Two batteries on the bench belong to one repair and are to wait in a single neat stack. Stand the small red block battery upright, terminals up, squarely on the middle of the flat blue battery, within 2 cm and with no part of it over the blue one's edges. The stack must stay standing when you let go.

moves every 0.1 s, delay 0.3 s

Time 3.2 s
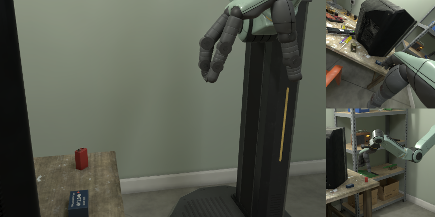C518 R538528384499600494400499496115t519487648i527625649m505626650r484626645e563512469

hold
Rm500498500
Ri497500500m500477498r500488501
Ri495500500m501448482r500451492
Ri493500499m502435455r502430465
Rm502452449r503439437
Rm502478463r504470444
Rm501495485
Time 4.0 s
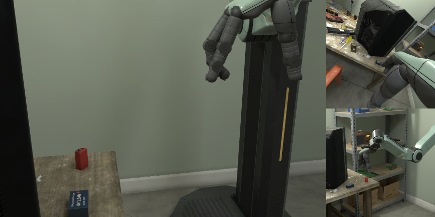C518 R538528384499600494400499495100t519487648i524624649m506587641r483594644e563512469

Rm501498492r500500491
Ri499500500m500500494r500500497
R496502504498500501500t500503501i500497500
R489505510494501503500t500507501i500494500
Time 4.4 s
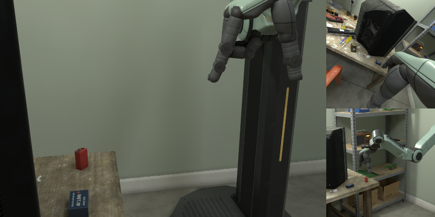C518 R538528384499600494400499496081t520487647i520621650m508553595r487548582e563512469

R482508519490501505500t500510501i500491500
R476510527488502506500t500511501i500491500
R473511532486503507500t500511500i500490500
R470511537486504507500t500511500i500489500
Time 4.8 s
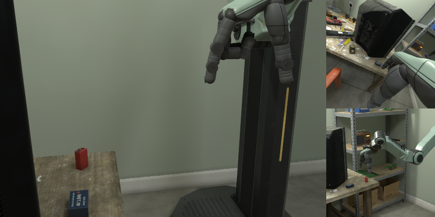C518 R535529386496599487400495496073t520492649i520615650m508553590r487548580e562516472

R467513540486506506500t500510500i500489500
R465514540486507505500t500510500i500489500
R464515539487507504500t500510500i500490500
R464517537488508503500t500509500i500495500
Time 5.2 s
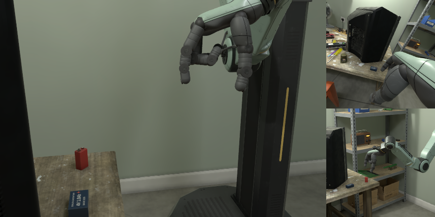C518 R522534401485593467401485503053t520506649i520602650m508553590r487548580e559535489

R464518536489508502500t500503500i500499500
R464518536489508502500t500506499i501491499m500500499r500500499
R463519535489509502500t500500499i500498500m501500500r499500500
R463521533489509501500t500503500m500500501
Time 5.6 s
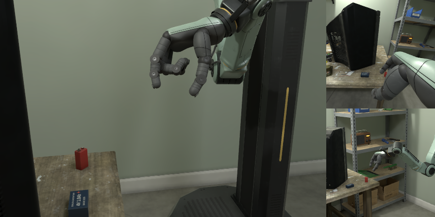C518 R506540417476584451403483517037t520517649i520592650m508553590r487548580e554548511

R464522532489509501500t500502500m500500501r500500501
R464524531490509500500
R463526528490509500500
R463530523490509500500
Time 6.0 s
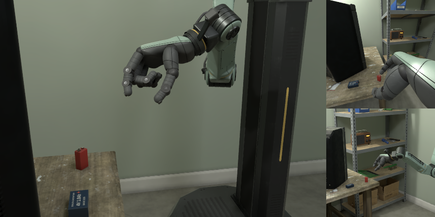C518 R489549432468574441406485532033t520519648i520590650m508552590r486548579e551555530

R465533517490509499500
R472531508491507499500
R480527501493505499500
R487521498496503499500
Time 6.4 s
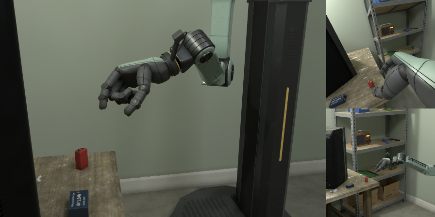C518 R472561443461565435412492546031t520521648i520590650m508553590r487548580e552558544

R492514497497502499500
R495508498
R498504499
hold
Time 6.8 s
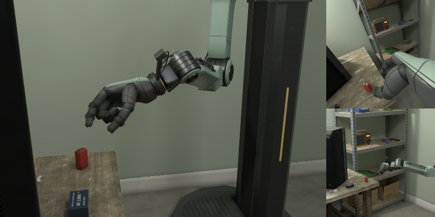C518 R464571444458559431415499552031t520521648i520590650m508553590r487548580e552558546

hold
R498503491i500499500
R495508481t500504500i500496500
R490513475t500507500i500492500
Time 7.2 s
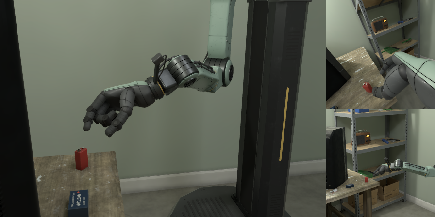C518 R463573444457559431415500553031t520521648i520590650m508553590r487548580e551558545

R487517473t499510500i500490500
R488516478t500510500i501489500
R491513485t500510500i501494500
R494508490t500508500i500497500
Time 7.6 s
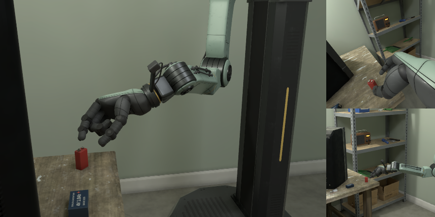C518 R460577435457559431415500553024t520526648i520585650m508552590r487548580e549557539

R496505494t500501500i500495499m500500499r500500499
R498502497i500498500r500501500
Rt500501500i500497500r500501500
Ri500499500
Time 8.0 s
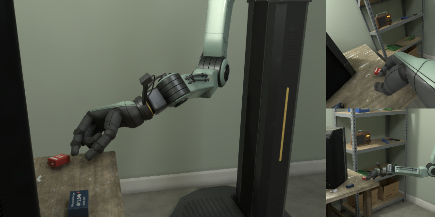C518 R456582428457559431415500553009t520537648i521577650m508552590r487548580e545555532

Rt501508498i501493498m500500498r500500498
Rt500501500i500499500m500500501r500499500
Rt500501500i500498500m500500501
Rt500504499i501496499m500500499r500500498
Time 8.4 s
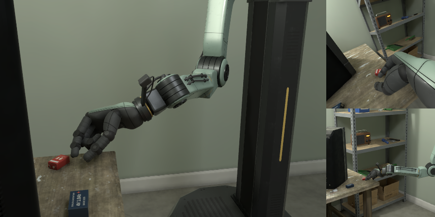C518 R456582428457559431415500553007t520538648i521574650m508552589r487549580e545555531

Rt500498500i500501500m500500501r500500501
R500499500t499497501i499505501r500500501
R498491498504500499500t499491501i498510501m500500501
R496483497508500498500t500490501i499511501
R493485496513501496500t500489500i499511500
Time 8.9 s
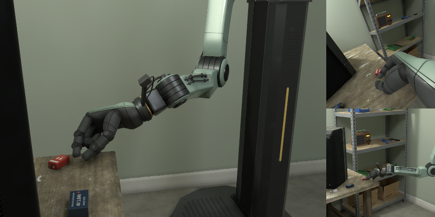C518 R456582428457559431415500553000t520542647i522569649m508552588r487548578e545555531

R491491497516501494500t500489500i499512500
R490494496516500492500t500489500i499511500
R490497495516499492500t500490500i499510500
R489497495516499492500t500493500
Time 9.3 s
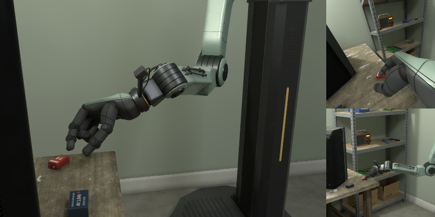C518 R454578427459568439415496553017t519531649i520582650m508553590r487548580e542553526

R489495495516500491500
R489493495516500491500
R489492494516499491500
R489491494516499491500
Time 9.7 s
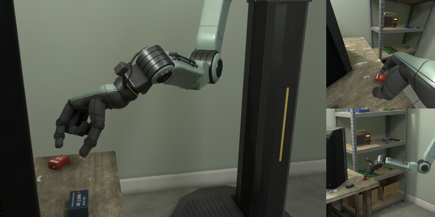C518 R450577426468585457414494551036t519519649i519594650m508552589r487548580e535547513

R489491495516499491500
R488492495515498491500
R488493494515497491500
R488495495513497492500
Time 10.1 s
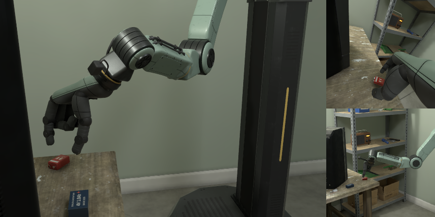C518 R446574425482596480413494549037t519517649i519595650m508552589r487548580e526537499

R488497496512498492500
R490499497511498493500
R493502497509497494500
R496505499507497494500
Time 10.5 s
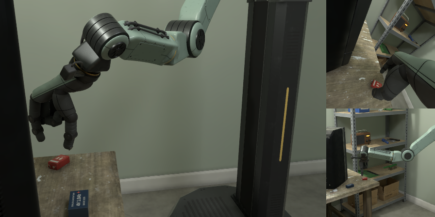C518 R441571423495600501410495544037t519517649i519595650m508552589r487548580e516522487

R498504500504498496500
R499502501502499498500
R500501501501499499500
R500500500501499499500
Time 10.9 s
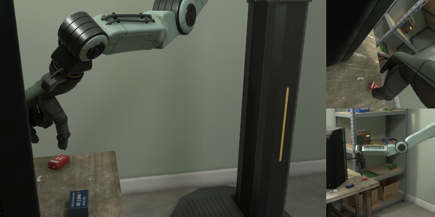C518 R438572423506598516408499540037t519517649i519595650m508552589r487548580e509506478

R500501500
hold
hold
hold
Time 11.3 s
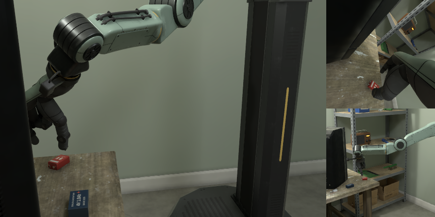C518 R438573423508598519408500539037t519517649i519595650m508552589r487548580e508502477

R501506503t500504500i500496500
R502514505500501500500t500508500i500493500
R503521507t500511500i500490500
R503523507t500511500i501489500
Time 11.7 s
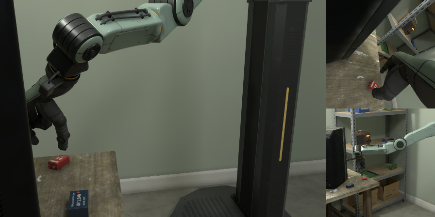C518 R438573423508598519408500539037t519517649i519595650m508552589r487548580e508502476

R503521507t500510500i500493500
R502515505t500503500i501493500
R501510503t500503500
R501506502t500500499
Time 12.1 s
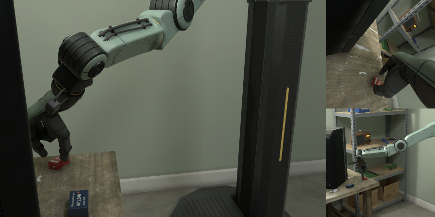C518 R439582426508598519408500539020t519529649i520584650m508552589r487548580e508505478

Rt501506499i501493499m500500499r500500498
R500501500t500501500i500499500m500500501r500500499
Ri500498499m500500501
Rt500503499i501494498m500500498r500500499
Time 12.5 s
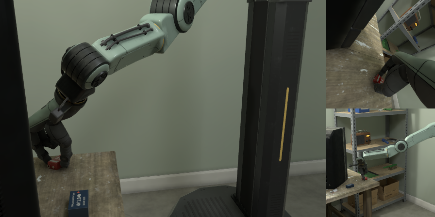C518 R440586427508598519408500539014t519532648i520579650m508552589r487548580e509506479

Rt501505499m500499496r500500496
hold
Rt501506499i501494499m500500496r500500496
Ri501493499m500500496r500500497
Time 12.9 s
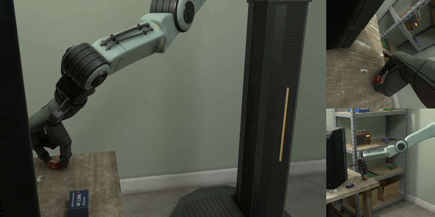C518 R440586427508598519408500539012t519534648i521576649m508552588r487548578e509506478

Rt500507498i501492498m500500496r500500497
Rt501510497i502489497m500500496r500501497
R500499500t501511497m500500496r500501497
R500493499499500500500t501512497i502488497m500500496r500501497
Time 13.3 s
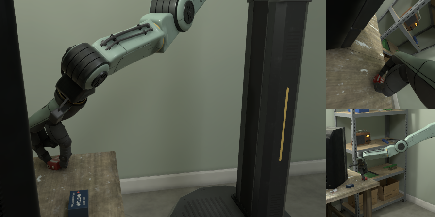C518 R440586427508598519408500539011t520534648i521576650m508552583r487548573e509506478

R499486498497500500500t501507499i501492498m500500497r500501497
R499483498495499499500t501504499i500495499m500501498r500501498
R499485498493497499500t501505499m500502499r500502499
R500486498491496499500t501508498i501493498
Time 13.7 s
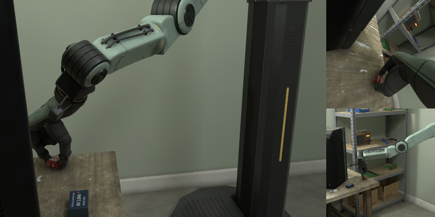C518 R440584427508598518408500539010t520535648i522575650m508552578r487549570e509507479

R503488498489496499500t501509498i501491498m500501499
R505489498488496499500t501510498i501490497
R506489497487494499500t501511498i501489497r500500499
R507487495486493500500t501512498i502488497
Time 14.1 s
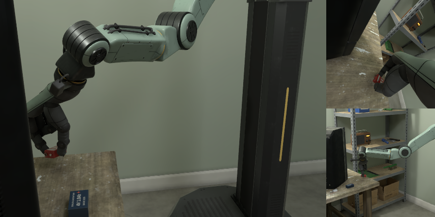C518 R439578425509599506406506535011t520534648i521575650m508554577r487551568e511518486

R508488493484493500500t501512497i502489497
R508490491483492500500
R507492490483492500500
R507493489483492500500
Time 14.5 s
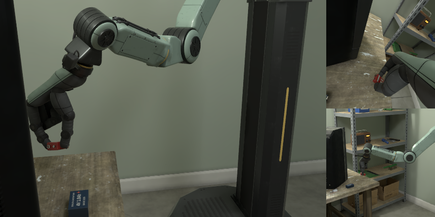C518 R443572422509599486404512524011t520535649i521575650m508554576r487551567e515529495

R507495488483492500500
R507496488483492500500
R507497488483492500500
R507498488483493500500
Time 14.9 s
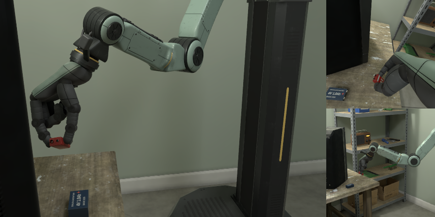C518 R446569417512592463402516508011t520535648i521575650m508554576r487551567e519537504

R508499487483493500500
R508500487482493501500
R508501487482493501500
R508502486482494500500
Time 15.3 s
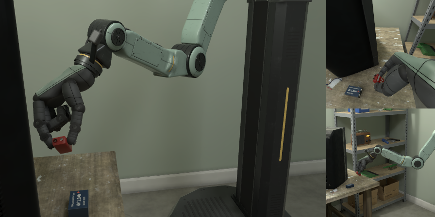C518 R450567410517580443402516492011t520535648i521575650m508554576r487551567e522543512

R508503485482494500500
R509504485482495500500
R509505484482496500500
R510507483482498500500
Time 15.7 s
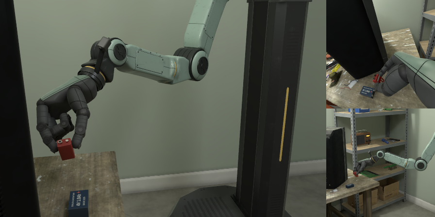C518 R454566403524562425403510478011t520535648i521575650m508554576r487551567e524547518

R509508484483500500500
R509510486486501500500
R508511487489503499500
R508512488491504499500
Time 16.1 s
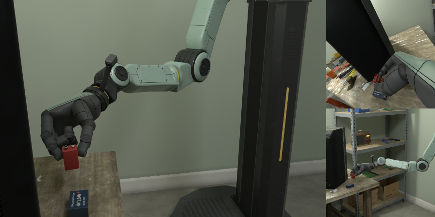C518 R458567395528540413404503471011t520535648i521575650m508554576r487551567e527548521

R507512491492505499500t502509498i501490497
R505511493494505498500t502508498i501491497
R503510496497505498500t502506499i501493498
R502509498499504499500t501504499i501495499r500500501
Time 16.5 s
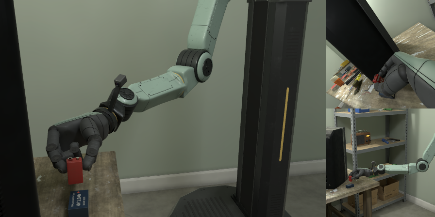C518 R461572389524525406403499475011t520535648i521575650m508554576r487551567e528548519

R501510499m500500501
R500507500m500500502r500499502
R500505500
hold
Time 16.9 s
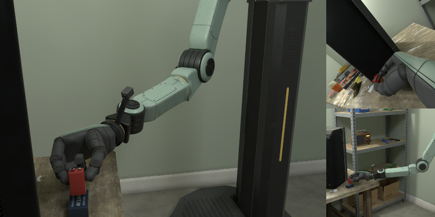C518 R462576388518521404402500482012t520534649i521575650m508554576r487551568e530548517

hold
hold
R500502500t500504499i500496499
R500503500t500501500i500499500
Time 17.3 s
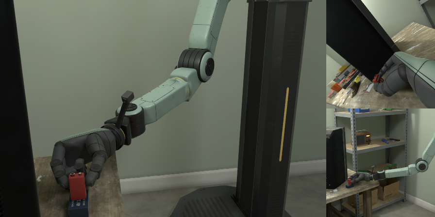C518 R462578387518521404402500482012t520534648i521575650m508554578r487550569e529547517

R500502500t500499500i500501500
hold
Rt500499500i500501500
Rt500499500i500501500
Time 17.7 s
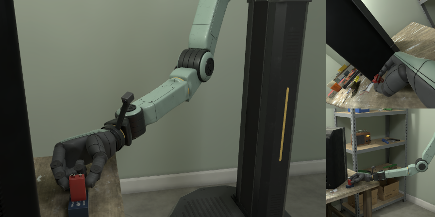C518 R462578387518521404402500482013t520533649i521576650m508554578r487550569e529547516

Rt500497500i499503500
R499500501t500494500i499508500m500500502r500499503
R499497506t500491500i499511500m500501504r500499506
R498494512t500489500i499512500m500499508r500498507
R497491516t499488500i499512500m499500507r500499506
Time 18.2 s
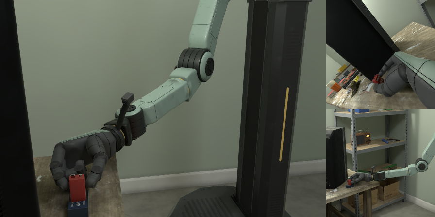C518 R462579387518521404402500482017t520531649i521579650m508554578r487550569e529547516

R496488517t500488500i500511500m499499506r500499505
R497488518t500488500i500511500m500499504r500500503
R497486520t500492500i500508500m500499503
R495481525t500497500
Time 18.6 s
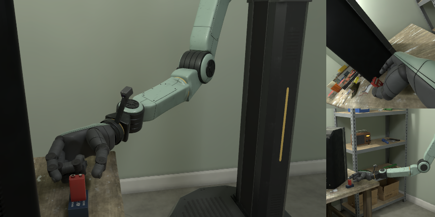C518 R461576393518521404402500482036t519518649i519593650m508553586r487548577e531549520

R494476529
R495476528
R496479522
R498485514
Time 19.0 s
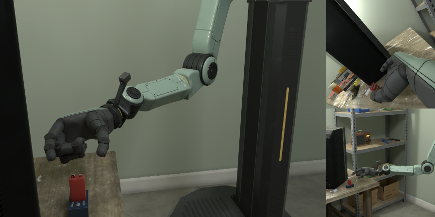C518 R459569403517521404402500482050t520509649i519603650m508552589r487548579e534552528

R499491508
hold
hold
hold
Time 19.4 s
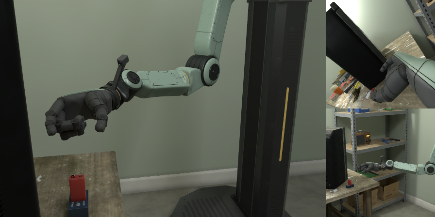C518 R457561412518521404402500482049t520509649i519603650m508552590r487548579e537555535

hold
hold
hold
hold
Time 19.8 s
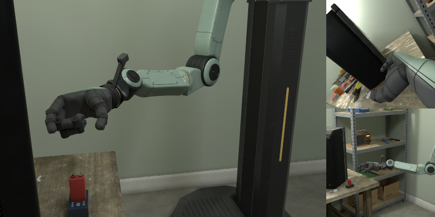C518 R457560412518521404402500482049t520509649i519603650m508552590r487548579e537555535

hold
hold
hold
hold
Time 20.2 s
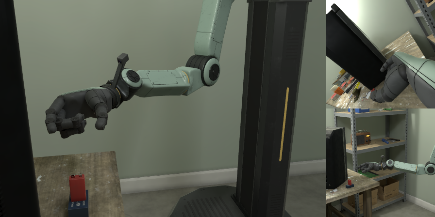C518 R457560412518521404402500482049t520509649i519603650m508552590r487548579e537555535

hold
hold
hold
hold
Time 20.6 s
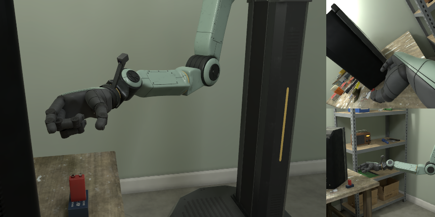C518 R457560412518521404402500482049t520509649i519603650m508552590r487548579e537555535

done
